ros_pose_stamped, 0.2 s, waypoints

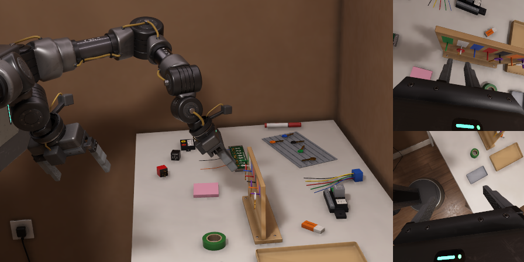R 383 -85 335, 20 47 -86, 97 1 24, 110. L 615 381 147, 54 17 -83, 31 -95 0, 28. Base. Camera 950 -1243 930, -24 89 -38, 97 24 -5
right_pose: {position: {x: 0.3830, y: -0.0850, z: 0.3350}, orientation: {x: -0.657, y: -0.706, z: -0.250, w: 0.088}}
right_gripper: {position: 0.1100}
left_pose: {position: {x: 0.6147, y: 0.3814, z: 0.1471}, orientation: {x: -0.944, y: -0.149, z: -0.291, w: 0.045}}
left_gripper: {position: 0.0284}
base: {forward: 0.0000, left: 0.0000, turn_left: 0.000}

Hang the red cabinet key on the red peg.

right_pose: {position: {x: 0.3823, y: -0.0853, z: 0.3352}, orientation: {x: -0.657, y: -0.706, z: -0.250, w: 0.088}}
left_pose: {position: {x: 0.6211, y: 0.3840, z: 0.1431}, orientation: {x: -0.944, y: -0.149, z: -0.292, w: 0.045}}
base: {forward: -0.0002, left: 0.0000, turn_left: 0.000}
